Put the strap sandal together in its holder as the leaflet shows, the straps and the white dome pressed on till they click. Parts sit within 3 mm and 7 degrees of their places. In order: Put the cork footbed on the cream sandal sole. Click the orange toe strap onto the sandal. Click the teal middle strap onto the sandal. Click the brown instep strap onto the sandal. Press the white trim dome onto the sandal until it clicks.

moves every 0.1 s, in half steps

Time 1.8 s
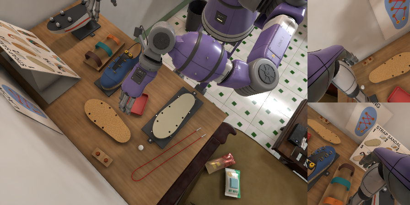C568 R453644415500600500437500422096t515488623i521606624m504606625r487607622e502541470 L489638314500600500563500578096t515512623i521394624m504394625r487393622e576610316

hold
R497502499
R493504497500502500500
R491508497500504500500
R489510498500504500500
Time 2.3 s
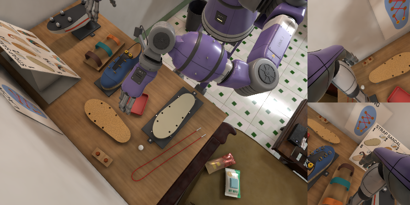C568 R452644414500600500436500423096t515488623i521606624m504606625r487607622e501541469 L489638314500600500563500578096t515512623i521394624m504394625r487393622e576610316

R492508498
R496504498500502500500
hold
hold
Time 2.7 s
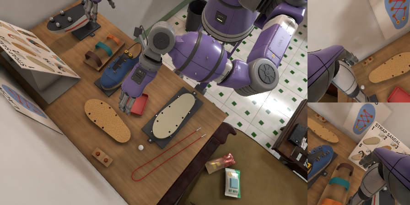C568 R451646414500600500435500424096t515488623i521606624m504606625r487607622e499542469 L489638314500600500563500578096t515512623i521394624m504394625r487393622e576610316

hold
B500500504
B501500514
B503500527
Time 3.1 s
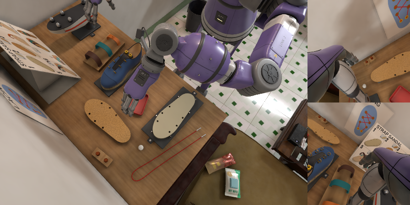C568 R451646410500600500437500422096t515488623i521606624m504606625r487607622e498542467 L492638311500600500561500580096t515512623i521394624m504394625r487393622e578610316

B504500540
B505500551
B506500560
B507500569
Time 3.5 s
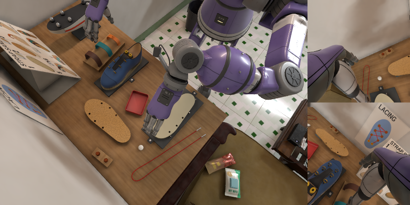C568 R454646386500600500450500413096t515488623i521606624m504606625r487607622e492542452 L511638295500600500547500588096t515512623i521394624m504394625r487393622e593610314

B507500573
B507501574
B507501574
B506500571
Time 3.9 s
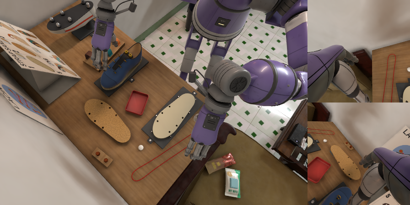C568 R465646354500600500471500404096t515488623i521606624m504606625r487607622e487542427 L540638278500600500526500597096t515512623i521394624m504394625r487393622e616610315

B506500565
B505500557
B504500548
B503500535
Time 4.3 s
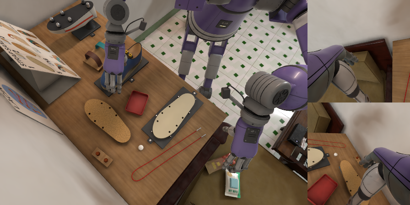C568 R477646334500600500487500401096t515488623i521606624m504606625r487607622e487542407 L564638271500600500510500599096t515512623i521394624m504394625r487393622e634610320

B502500522
hold
hold
hold
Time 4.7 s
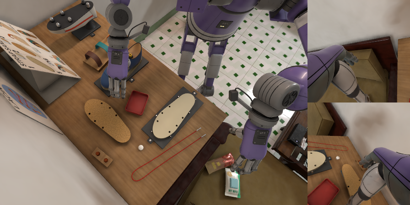C568 R479646331500600500489500401096t515488623i521606624m504606625r487607622e488542403 L567638270500600500508500600096t515512623i521394624m504394625r487393622e638610322

hold
hold
R496510493500502500500
R488522486500508500500
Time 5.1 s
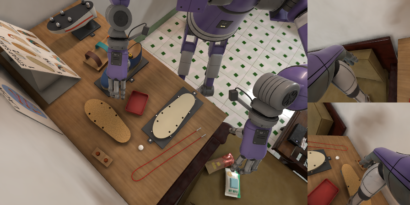C568 R479647330500600500488500401096t515488623i521606624m504606625r487607622e487543403 L567638270500600500508500600096t515512623i521394624m504394625r487393622e638610321

R478544474500514500500
R471564460500522500500
R463578448500530500500
R459584443498536501500
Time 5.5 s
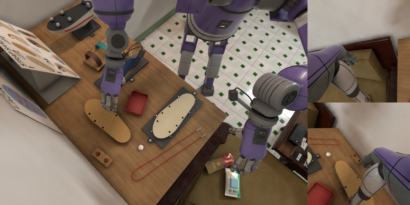C568 R472661320501600501470501405096t515488623i521606624m504606625r487607622e479552391 L567638270500600500508500600096t515512623i521394624m504394625r487393622e638610321

R461590442498540501500
R464588442498544501500e484574412
R466580446498544501500
R473566453498540501500
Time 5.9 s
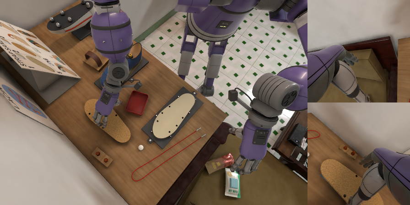C568 R464679309501600500442501419096t515488623i521606624m504606625r487607622e476567372 L567638270500600500507500600096t515512623i521394624m504394625r487393622e638610321

R481548465498530501500
R488528479498518501500
R494512492e499514491
R499504498e496508501
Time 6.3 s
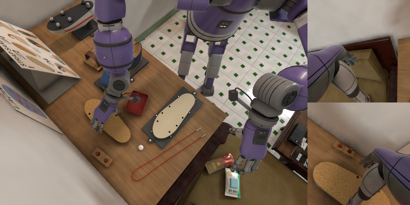C568 R462685305500600500433500426096t515488623i521606624m504606625r487607622e477574364 L567638270500600500508500600096t515512623i521394624m504394625r487393622e638610321

Re497504502
hold
R500502500500502500500
R500512500
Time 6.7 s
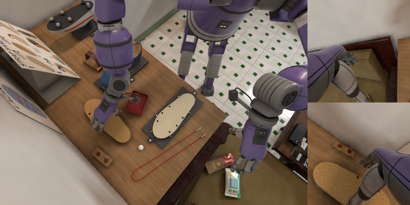C568 R462685305500600500432500427096t515488623i521606624m504606625r487607622e477575364 L567638270500600500508500600096t515512623i521394624m504394625r487393622e638610321

R500526500
R498542501501500502500
R500550500
R500544500
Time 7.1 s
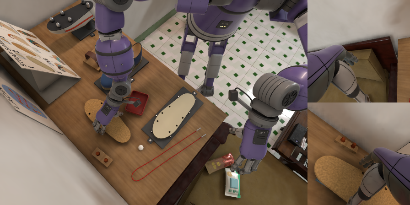C568 R462694305500600501432500427096t515488623i521606624m504606625r487607622e475582362 L567638270500600500508500600096t515512623i521394624m504394625r487393622e638610321

R500532500
R501516502
hold
hold
